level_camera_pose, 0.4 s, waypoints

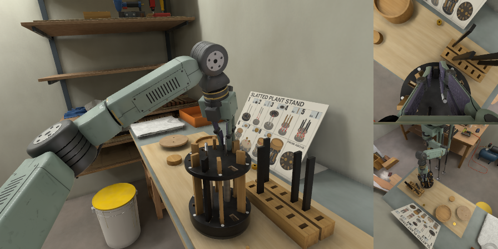R 91 243 566, 17 95 26, 84 -1 -54, 16. Base. Camera 1272, -3 31 95, 100 9 0
R523561391517595526584499446016 B500500500

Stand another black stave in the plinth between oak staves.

R524553391517595526584499446021
